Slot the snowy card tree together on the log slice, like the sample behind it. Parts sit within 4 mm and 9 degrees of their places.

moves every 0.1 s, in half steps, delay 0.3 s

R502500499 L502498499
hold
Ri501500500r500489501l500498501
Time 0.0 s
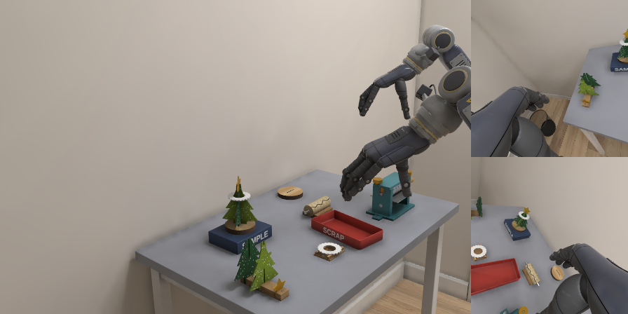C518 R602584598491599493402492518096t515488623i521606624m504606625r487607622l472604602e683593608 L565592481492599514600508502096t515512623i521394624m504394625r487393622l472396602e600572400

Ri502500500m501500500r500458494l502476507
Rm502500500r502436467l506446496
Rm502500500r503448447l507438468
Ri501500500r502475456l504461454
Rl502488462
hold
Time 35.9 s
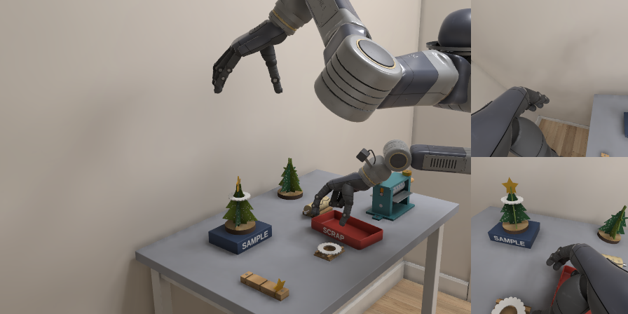C518 R560646566462586466430498571075t515502624i524592626m506592625r490540566l479539559e675613552 L507546510493599515599508493096t515512623i521394624m504394625r487393622l472396602e543530429

R504502483499488498500
hold
R502498499
hold
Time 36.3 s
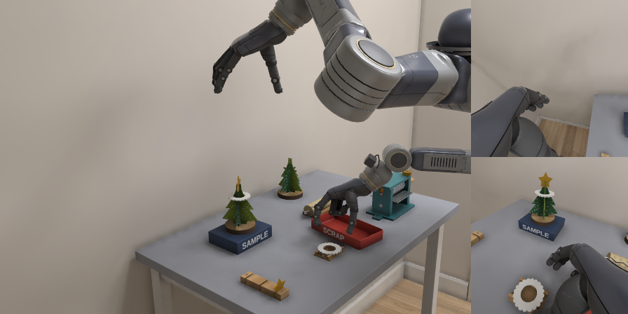C518 R561647557471587459418500557075t515502624i524592626m506592625r490540566l479539559e675614554 L507546510493599515599508493096t515512623i521394624m504394625r487393622l472396602e543530429

hold
Rt501499500i500501500m500499500
Rt500496500i498505500m499488499
Rt500491500i495509500m498468484
Rt500488499i493512498m499456461
Rt501490499i494509498m501466454
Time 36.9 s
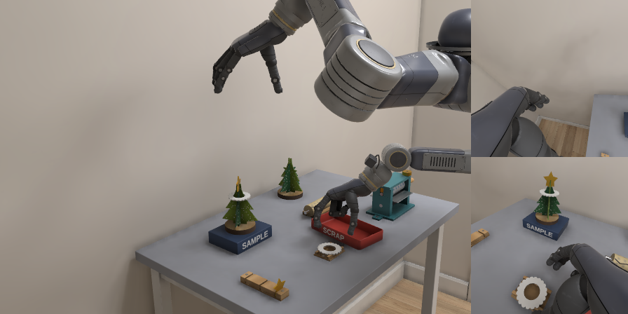C518 R561647557472587459417500556075t515502624i523592626m506591625r490540566l479539559e675614554 L507546510493599515599508493096t515512623i521394624m504394625r487393622l472396602e543530429

Rt500494499m501484470
hold
Rm501499494
hold
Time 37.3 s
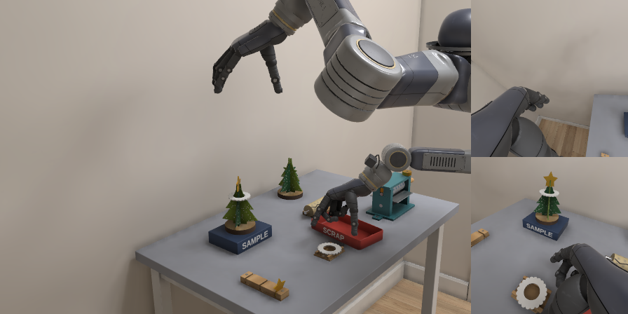C518 R561647557472587459417500556072t515488623i516606624m506544580r490540566l479539559e675614554 L507546510493599515599508493096t515512623i521394624m504394625r487393622l472396602e543530429

R501506497t500513502i499492502
R497518493t500512502i499488502
R492532486t500508501i499489501
R488540481t500503500i500495500
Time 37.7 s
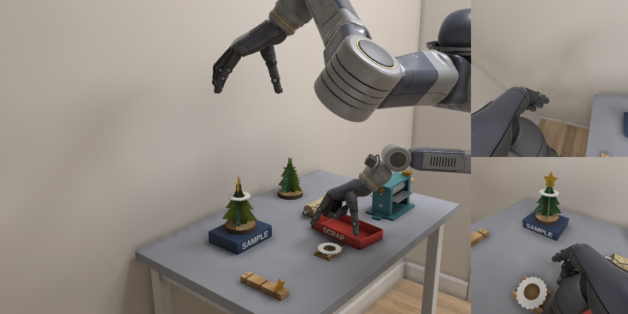C518 R561648557472587459417500556072t515488623i516606624m506543574r490540566l479539559e675614554 L507546510493599515599508493096t515512623i521394624m504394625r487393622l472396602e543530429

R489540483t500502500i500497500
R490534487t500503500
R494524490t500501500
Rt500504500i500495500m500500498r500500498l500501498
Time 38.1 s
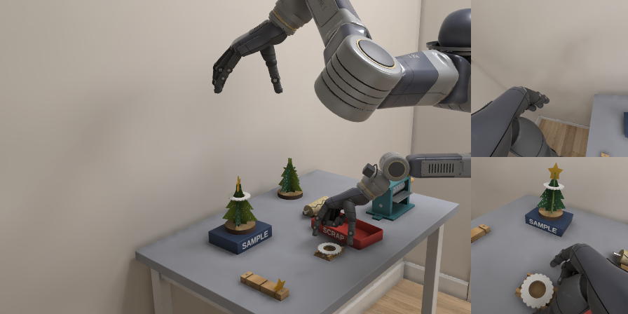C518 R558656553472587459417500556054t515500625i515593625m507543574r490540566l479539559e673614556 L507546510493599515599508493096t515512623i521394624m504394625r487393622l472396602e543530429

Rt500499500i500499500m499500500r499500500l500500501
Rt500505500i500495500m500500499r500500499l500500499
Rt500500499i500502500m500500501r500500501l500500501
Rt500503500i500497500
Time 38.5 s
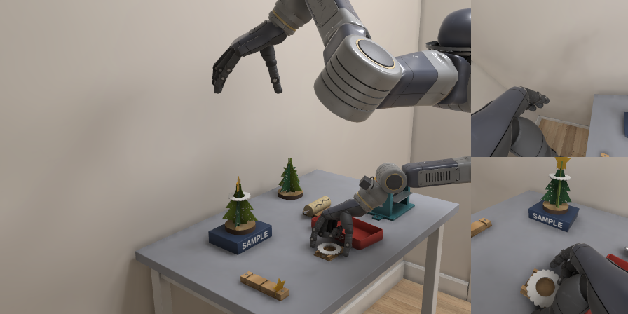C518 R557659552472587459417500556049t515502625i515590626m507543573r490540565l479539558e672615557 L507546510493599515599508493096t515512623i521394624m504394625r487393622l472396602e543530429

Rt500503500i500497500
Rt500505500i500497500
Ri500497500
Rt500503500i500496500
Rt500504500
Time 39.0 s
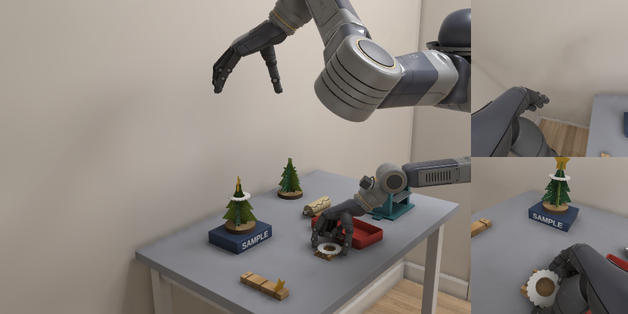C518 R557659552472587459417500556043t515507625i515586626m506543574r490540566l478539559e672615557 L507546510493599515599508493096t515512623i521394624m504394625r487393622l472396602e543530429

Rt500504500i500496500
Ri500496500
Rt500501500i500498500
Rt500504500i501495500m500500498r500500498l501500498
Rt500505500m500500497r500500497
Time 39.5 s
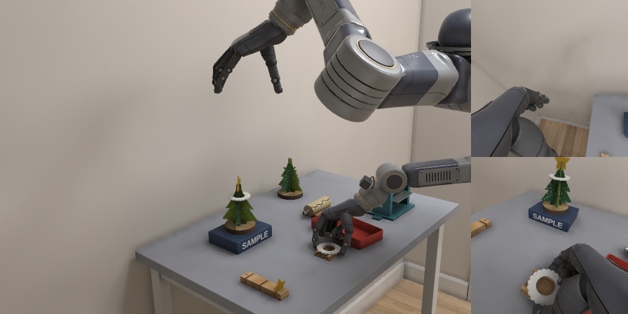C518 R557659552472587459417500556038t515510624i515582626m506543574r490540566l478539559e672615557 L507546510493599515599508493096t515512623i521394624m504394625r487393622l472396602e543530429

Rt500506500i500494500m500500497l501500497
Ri500494499m500500497r500500497
Rm500500497r500500497l500500498
Rt501506499m500500497l500500498
R503490501m500500497r500501498l500501498
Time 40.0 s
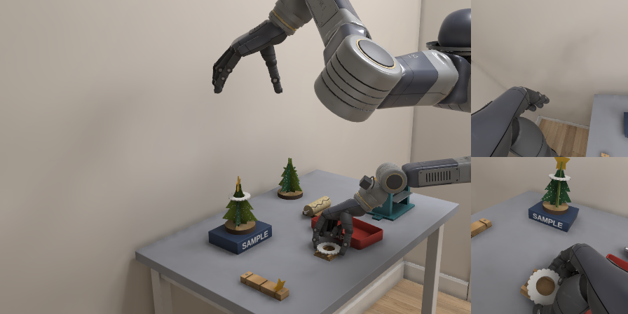C518 R557659552472587459417500556037t515511625i515581626m506543570r490540563l479539556e672615557 L507546510493599515599508493096t515512623i521394624m504394625r487393622l472396602e543530429

R503474501
R502456506
R501438514
R497436536
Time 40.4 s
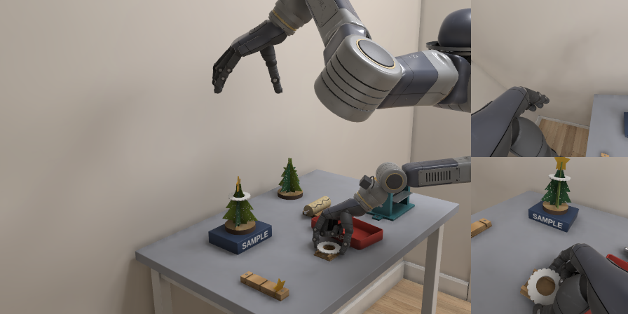C518 R557658552472587459417500556036t515511624i515581625m506543567r490541560l479540554e672615557 L507546510493599515599508493096t515512623i521394624m504394625r487393622l472396602e543530429

R493446565
R489458588
R487466598
R488472601
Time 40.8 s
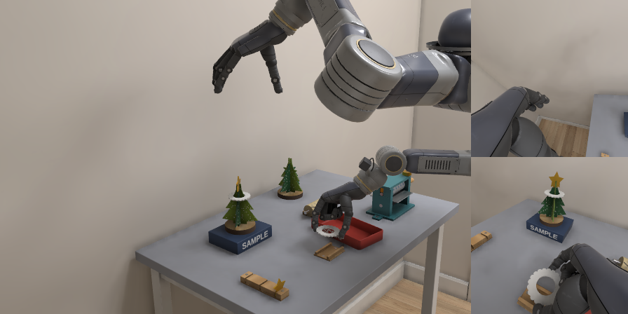C518 R556645557472587459417500556036t515511624i515581625m506543566r490541560l479540554e669615558 L507546510493599515599508493096t515512623i521394624m504394625r487393622l472396602e543530429

R488474601499502498500
R488474601
R488472601
R488472601498500501500
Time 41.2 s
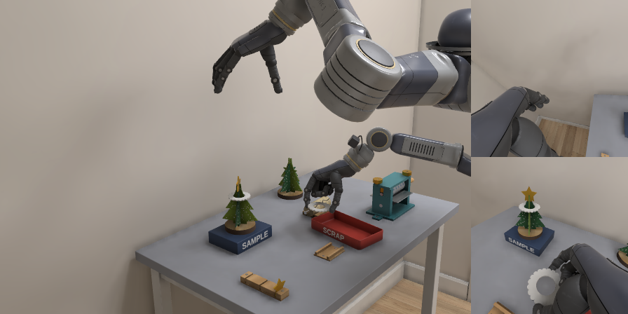C518 R553638579472587458417500556036t515511624i515581625m506543566r490541560l479540554e660616565 L507546510493599515599508493096t515512623i521394624m504394625r487393622l472396602e543530429

R488472601e459486566
R488474601
R489474603
R488472601500502500500
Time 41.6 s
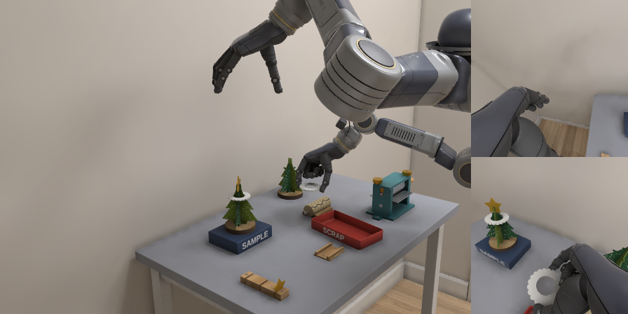C518 R550633601472586457418502557036t515511624i515581625m506543566r490541560l479540554e651614577 L507546510493599515599508493096t515512623i521394624m504394625r487393622l472396602e543530429

R488472599
R488472599499500498500
R488472601
R488476599500502500500
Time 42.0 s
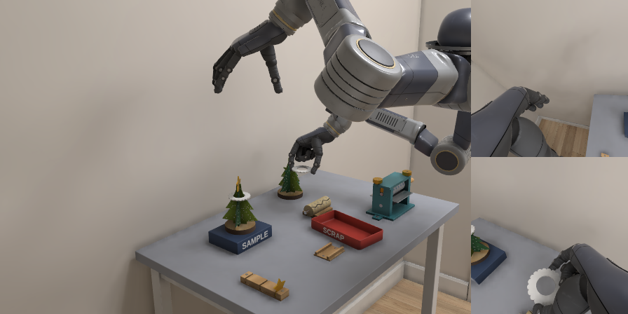C518 R547627624472586457418502557036t515511624i515581625m506543566r490541560l479540554e643609592 L507546510493599515599508493096t515512623i521394624m504394625r487393622l472396602e543530429

R489486592
R493502569
R499520535
R501526508
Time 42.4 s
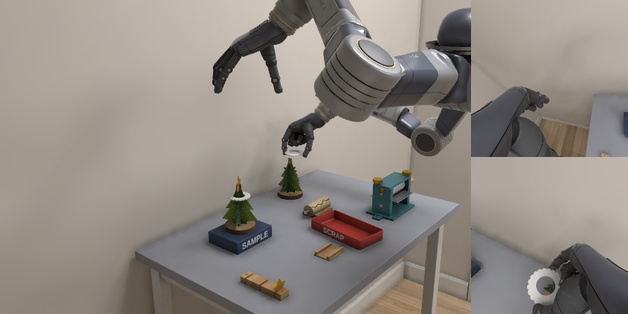C518 R544622646473586456418503557036t515511624i515581625m506543566r490541560l479540554e635598606 L507546510493599515599508493096t515512623i521394624m504394625r487393622l472396602e543530429

R502516499
hold
hold
hold
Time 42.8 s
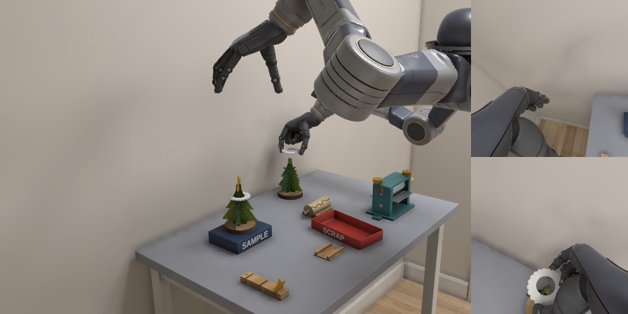C518 R543626653473586457418503557036t515511624i515581625m506543566r490541560l479540554e634596608 L507545510493599515599508493096t515512623i521394624m504394625r487393622l472396602e543530429

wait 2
R501498497
hold
R501500497
hold
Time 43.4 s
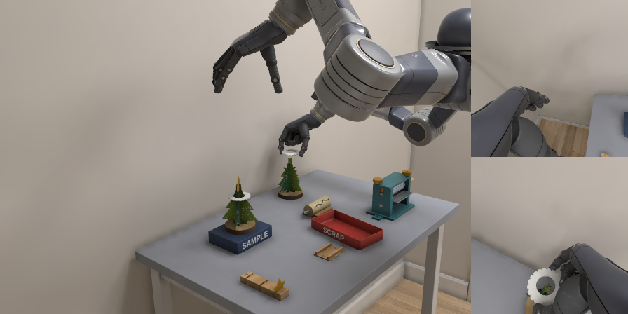C518 R543626653473586457418503557036t515511624i515581625m506543566r490541560l479540554e634597608 L507545510493599515599508493096t515512623i521394624m504394625r487393622l472396602e543530429

hold
R502508499
R500520500
R500530500
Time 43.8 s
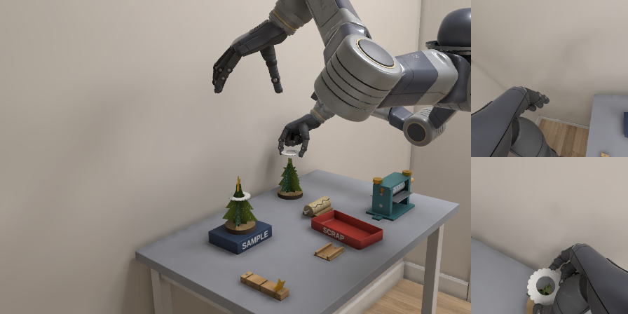C518 R543626653473586457418503557036t515511624i515581625m506543566r490541560l479540554e634597607 L507545510493599515599508493096t515512623i521394624m504394625r487393622l472396602e543530429

R500536500
R500538500
R502536499
R504528499
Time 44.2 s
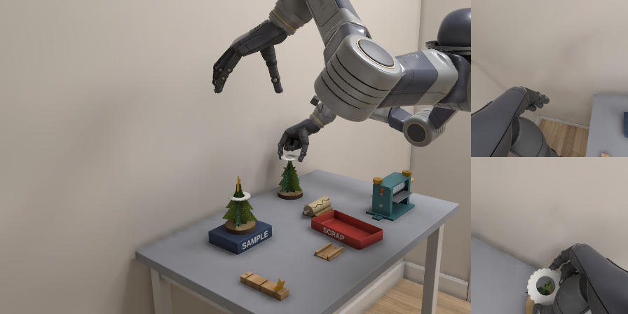C518 R542632653473586457418503557036t515511624i515581625m506543566r490541560l479540554e633597607 L507545510493599515599508493096t515512623i521394624m504394625r487393622l472396602e543530429

R502518499
R501508497t499506500m500501500r499501499
hold
hold
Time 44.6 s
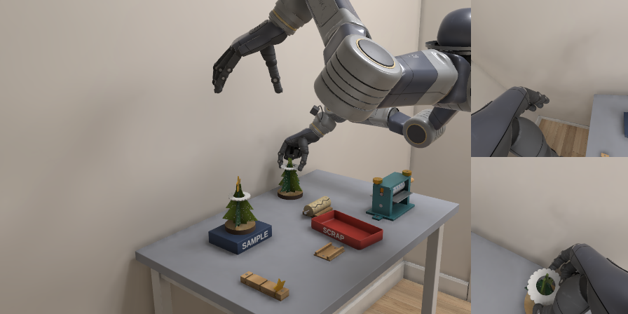C518 R542639653473586457418503557036t515511624i515581625m506543566r490541560l479540554e633598606 L507545510493599515599508493096t515512623i521394624m504394625r487393622l472396602e543530429

hold
Rt500505500i500496500
Rt500501500i500499500
Rt500499500i500501500
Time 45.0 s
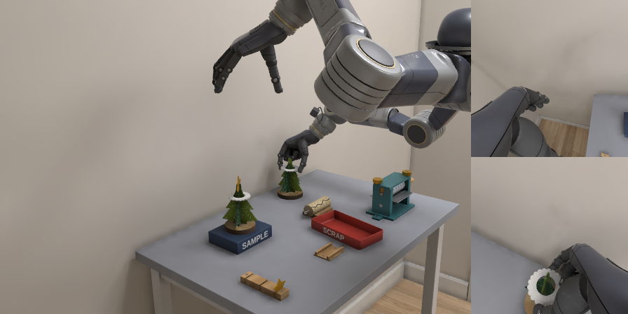C518 R542639653473586457418503557037t514511624i515581625m506544566r490542559l479540554e633598606 L507545510493599515599508493096t515512623i521394624m504394625r487393622l472396602e543530429

Rt500498500i500502500
Rt500497500i500503500
Rt500496500i500504500
Rt500495500i500506500m500499503r500499503l500500502
Rm500499505r500499505
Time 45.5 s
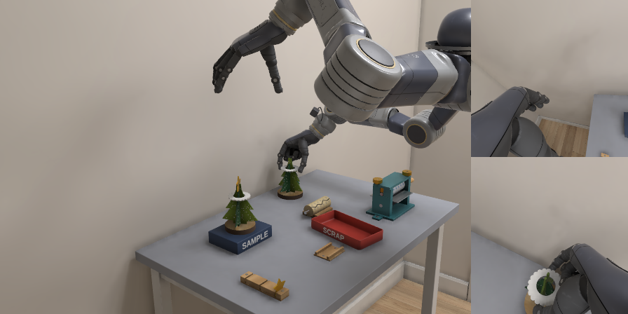C518 R542639653473586457418503557041t514508624i515584625m506544566r490542559l479540554e633598606 L507545510493599515599508493096t515512623i521394624m504394625r487393622l472396602e543530429

Rm500500506
Rm500500505r500499503l500500502
Rr500500502
Rr500500502l500500502
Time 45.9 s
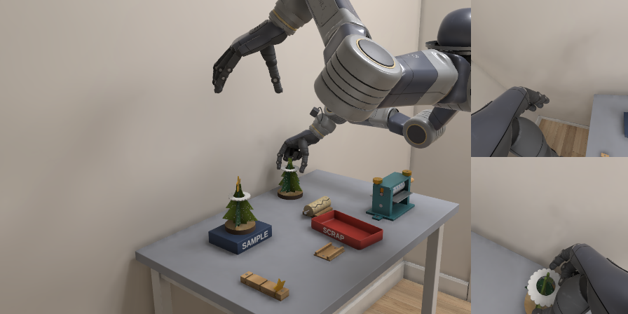C518 R542639653473586457418503557047t514504624i515589625m506544572r490541564l478540556e633598606 L507545510493599515599508493096t515512623i521394624m504394625r487393622l472396602e543530429

hold
hold
R502482499t501509500i501491500l501499502
R504462499t501513500i501487500
R502442488i500488500
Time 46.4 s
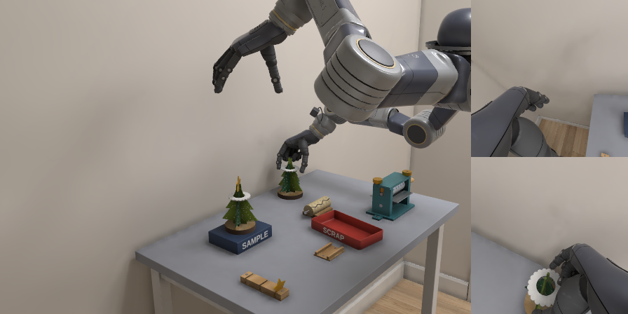C518 R542639653473586457418503557048t514504624i515589625m506543574r490541566l478540558e633598606 L507545510493599515599508493096t515512623i521394624m504394625r487393622l472396602e543530429

R501434474t500511500i500488500
R497454443500502500500t500509500i500489500e514520482
R493484412500504500500t500508500i500495500e521534461
R493504395500506500500t500507500i500495500
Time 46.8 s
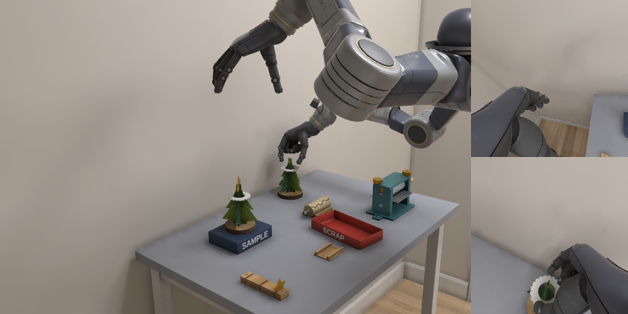C518 R542628650473586457418503558028t515517624i515575625m506543574r490541566l479539560e634598605 L507545510493599515599508493096t515512623i521394624m504394625r487393622l472396602e543530429

R492510393t500501499i500496499l500500499
R493514395500504500500t500501500i500498500l500499500
R494514397498506501500t500501500i500498500
R494514397t500505499i500496499m500500498r500500498l500500498
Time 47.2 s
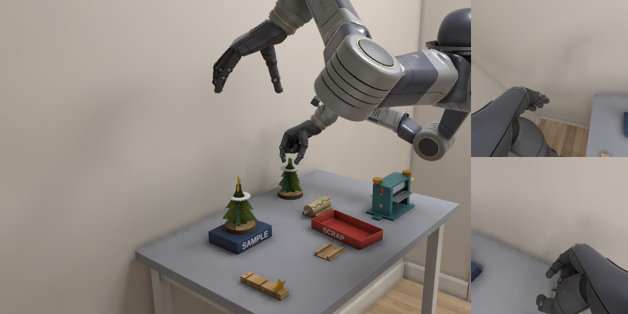C518 R540627629471586459420502561015t515525624i515567625m506543574r490541566l479539560e639606595 L507545510493599515599508493096t515512623i521394624m504394625r487393622l472396602e543530429

R492514398501504502500t499500500i500499500m500500501r500499500l501500500
R492514398503506501500t500504499i500496499m500500499r500500499l501501499
R494514397500506500500t500500501i500502501m500500501r500500501l500500501
R494514397500504500500t500502500i500498500
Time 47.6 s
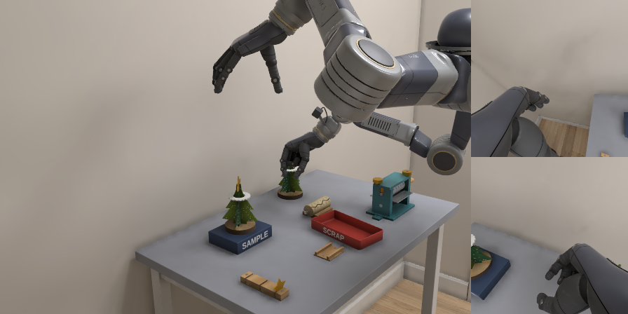C518 R538631607469586460423502564011t515528624i516564625m507543573r490540565l478539558e643612583 L507546510493599515599508493096t515512623i521394624m504394625r487393622l472396602e543530429

R494514397500504500500t500499501i500503501l500500501
R494514397500504500500
R494514397500506500500
R492514398501506502500
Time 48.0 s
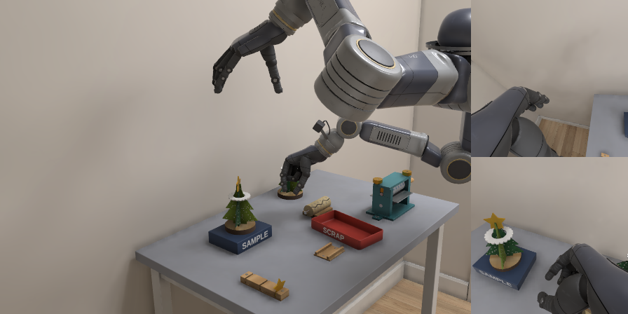C518 R535634584468587462426501567011t515528624i516564625m507543574r490540566l478539559e647614576 L507546510493599515599508493096t515512623i521394624m504394625r487393622l472396602e543530429

R492514398501504502500
R494514397500504500500
R495514399500506500500
R495514399498506501500
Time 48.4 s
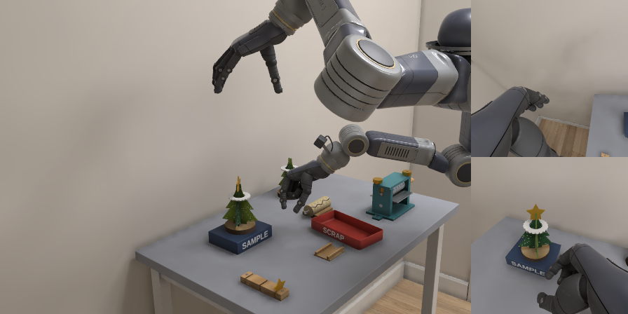C518 R533637561466587464428500570013t515527625i516566626m507543574r490540566l479539560e646614572 L507546510493599515599508493096t515512623i521394624m504394625r487393622l472396602e543530429

R494514397498506501500
R492512398501506502500e446486489
R493512400501504502500
R494512403500504500500
